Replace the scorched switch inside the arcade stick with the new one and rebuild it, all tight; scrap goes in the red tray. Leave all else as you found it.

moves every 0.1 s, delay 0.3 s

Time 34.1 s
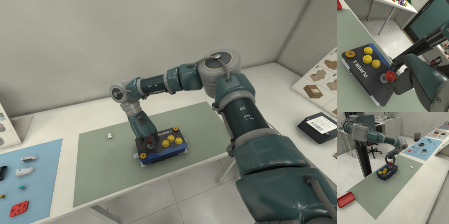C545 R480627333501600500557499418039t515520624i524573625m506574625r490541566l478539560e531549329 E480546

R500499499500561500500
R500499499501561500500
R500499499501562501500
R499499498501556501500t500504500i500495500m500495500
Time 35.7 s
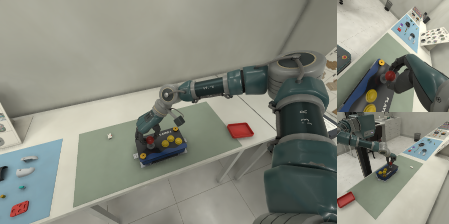C545 R479627333500600500411500455027t515525624i524568626m506567625r490540563l479539557e571546322 E480546

R500500498500438500500t501515496i498491498m499492497l500500498
R500499499500438500500t501517496r500501497l500500498
R500500499500438499500t501516496l500501498
R499500499501438499500r500501498e453496502
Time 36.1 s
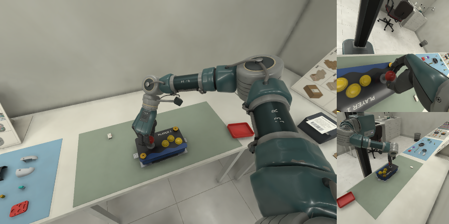C545 R480627333500600500472500404027t515525624i524567625m506566625r490540560l479540554e555551328 E480546

R499500499501438499500t500515496r500501498l500501499
R500500499501438499500
R500500499501438500500e478486497
R499500499501437500500t499515496r499501499l500501499
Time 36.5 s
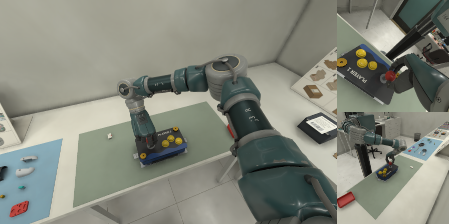C545 R480627333500600499555499417027t516525624i524568626m505566625r490541557l478541552e536552330 E480546

R499500499501437500500
R499500500501438500500
R499500499501438500500
R499500499501437500500e515479498
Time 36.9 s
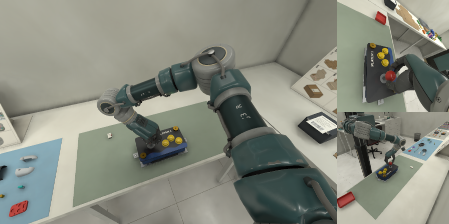C545 R480626333500600499599500489027t515525624i524568626m505566625r490542556l478542551e527545329 E480546

R499500499501437500500
R499500499501438500500
R499500499500439500500
R499500499500438500500e556499495
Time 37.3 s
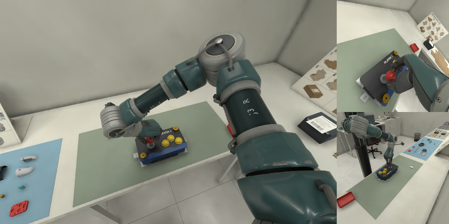C545 R480627333501600499572500570027t514525624i523567626m505566625r490543556l478542551e530539328 E480546

R499500499500438500500e570513493
R499500499500438500500
R500500499501444500500m501493498e555506484
R499499499501455500500e543510486
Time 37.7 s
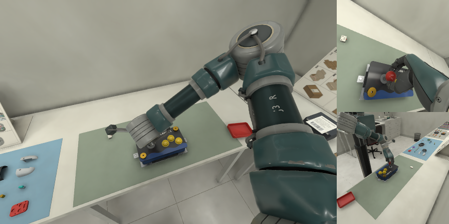C545 R480627333501600499492501600027t513525624i523567626m505566625r489543556l478542551e546534327 E480546

R499499500501470500500t500508498i500496499m500496499e532515490
R499500500500486500500t500499500i500499500m499499500
R499500499500503500500i500501500m499501500e507515500
R500500499500520500500t500499500i499502500m500502500
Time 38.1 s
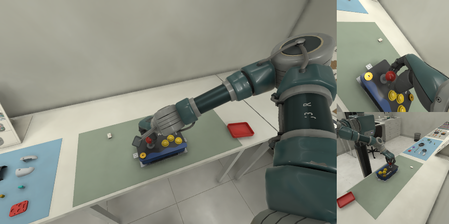C545 R479626333501600500428501569027t513525624i524567626m506566625r489543556l478542551e568538322 E480546

R500500499500536501500t500499500i500503500m500503500
R499500499500550501500t500498500i500503500m500503500
R498500499500559500500t500497500i500503500m500503500e449513518
R499500498500562500500e440507516
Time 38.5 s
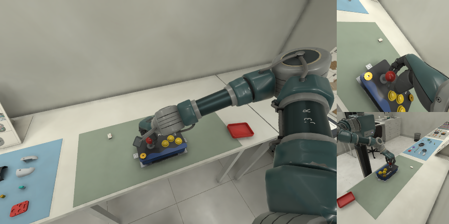C545 R480627333501600500436501577031t513523624i523569626m505568625r489543556l478542551e571544322 E480546

R499499498500563499500t501499500i500502500m500502500r500499504l500498503
R500498498500563499500m501502500r500499503l500499503e446506508
R500500498500562499500t501500500m501502500r500498506l501498506e445490503
R499500498500562499500t501500500r500499504l501500504e450477499
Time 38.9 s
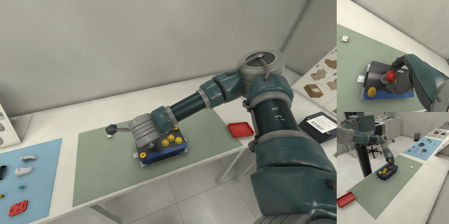C545 R480626333500600499512501599037t513520624i523572626m505571625r490543556l478542551e554548328 E480546

R499499499500563499500e457477496
R499498499500563499500r500500502l500500502e473491497
R499498499500563500500r500500502
R500499499500562500500r500500502e498512501
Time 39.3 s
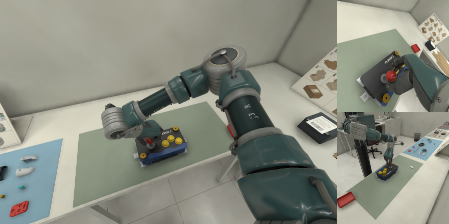C545 R480627333500600499584500554038t514520624i524573626m506573625r490541562l478540557e533546329 E480546

R500499499499561500500r500500502l501500501
R499499499500561500500
R500500499500562500500
R500499499500562500500r500500501l500499501
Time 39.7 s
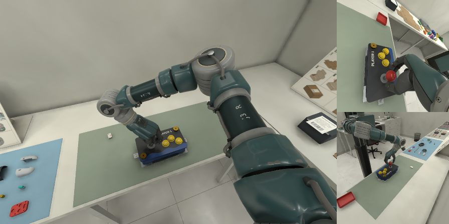C545 R480626333500600500595500469038t515520624i524573626m506573625r490540564l478540558e527546329 E480546

R500499499500561500500
R500499499500561501500
R500500498500562501500
R500500498500562501500
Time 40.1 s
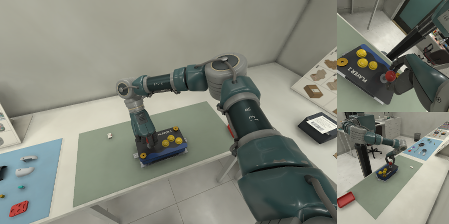C545 R480626333501600500537500407038t515520624i524573626m506573625r490540566l478539559e535551330 E480546

R500500499500561500500
R500500499501561500500
R499499498501556500500t500504501i500494500m500495500
R499499498501545501500
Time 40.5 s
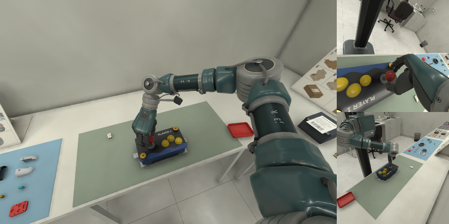C545 R480626333501600499452500412038t515520624i524573626m506573625r490540566l478539560e555552328 E480546

R498499498501530501500t500505500i500494500m500495500
R499499498501514501500t500506500i500499500m500495500
Rt501501500m500495500
Rt501502499i500497499m500499499
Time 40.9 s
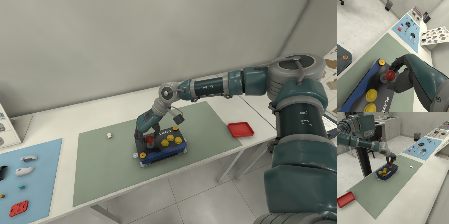C545 R479627333501600499406500465031t515523625i524569626m506569625r490540566l478539560e571547322 E480546

Rt502509498i499493499m500497499r500500499l501500499
Rt502516496i499491498m500494497r500500497l501500497
R500500498500500500500t502520495i499490498m500492497
R501500498t502516496i499492498m500494498r500500497l501500497
Rr500500497l501501497
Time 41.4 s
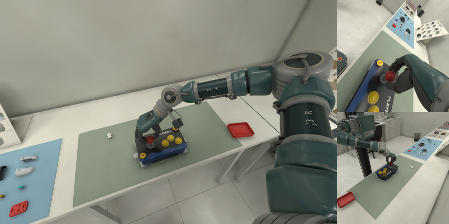C545 R479626333500600500404500472029t514523625i524567626m506567625r490540566l478539560e573545321 E480546

Rt503516496i499491497m500493497
Rt503518495i499490497m500492497r500500497l500500498
Rl500500498
R500500498500498499500r500501497l500500498
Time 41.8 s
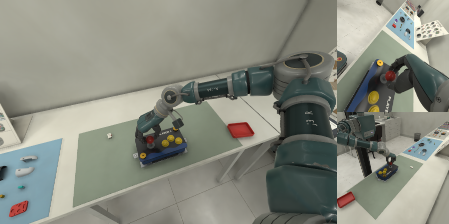C545 R480626333500600500404500472027t514525624i524567626m506567625r490540562l479539556e573546321 E480546

R500500498500487499500l500501498
R500500498500472500500
R500500498500456500500m499492497r500501498l500501499e475514512
R500500498500445499500
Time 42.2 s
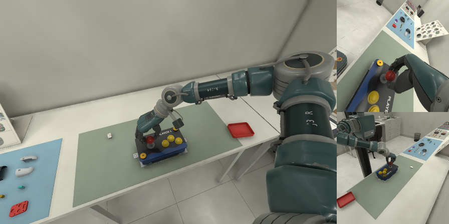C545 R480627333500600500404500471026t514525624i524567626m507567625r490540559l479540553e573546321 E480546

R500500498500439499500
R500500498500438500500t503517496i498489497r500502499l500501499
R500499498500438500500
R500499498500438499500
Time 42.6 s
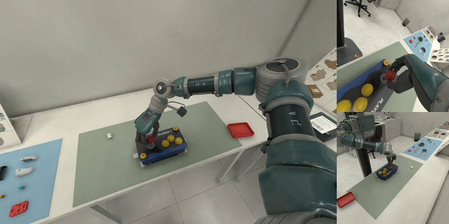C545 R480627333500600500433500425026t514526624i524567626m506567625r490542556l478541551e563551325 E480546

R500500498501438499500
R500500498501438499500e457492501
R500499499501438499500
R500500499500438499500e471481497
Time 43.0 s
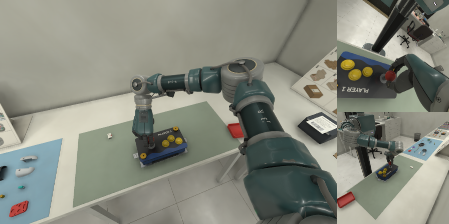C545 R480627332500600500515500401026t515525624i524567626m506566625r490543556l478542550e543553329 E480546

R500500499500438500500t501518495e478476496
R500499500500438500500
R500500500500439499500
R499500500501439499500
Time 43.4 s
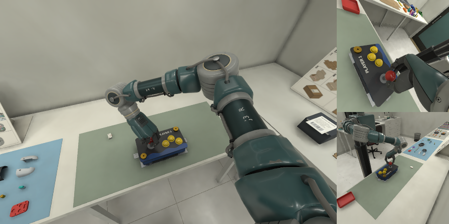C545 R480627333500600500586500449026t515525624i524567625m506566625r490543556l478542550e529549329 E480546

R499500500501439500500
R499500500500438500500
R499500500500438500500
R499499500500439500500
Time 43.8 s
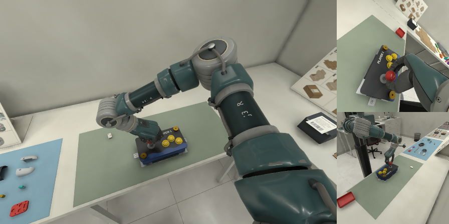C545 R481627333501600500594499533026t514525624i524567625m506566625r490543556l478542550e527541328 E480546

R498499499500439500500e548494496
R498500499501438500500e561508494
R499500499501438500500
R500499499501440500500
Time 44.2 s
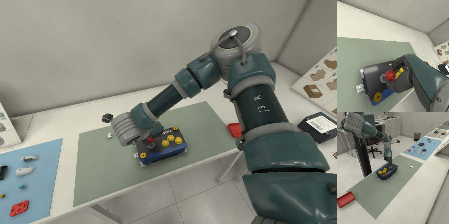C545 R480627333500600499535501594026t514525624i524567625m506566625r490543556l478542550e538534328 E480546

R499499499500449500500e548505485
R499499499500461500500t500514497i499492498m500495498e538514489
R499499499500478501500t500505499i500497499m500498499e525515493
R499500499501494501500t500499500i500501500m500501500e513513497
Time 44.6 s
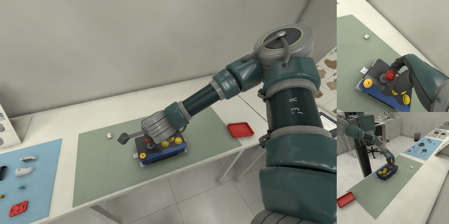C545 R480626333501600500451501587026t515525624i524567625m506566625r490543556l478542550e561534323 E480546

R499500499500512500500t500499500i500501500m500501500e503517502
R500500499500528500500t500498500i500502500m500502500
R500500499500544500500t501498500i500502500m500502500
R499500499500556500500t501496500i500505500m500505500r500499501l500499501e457510518
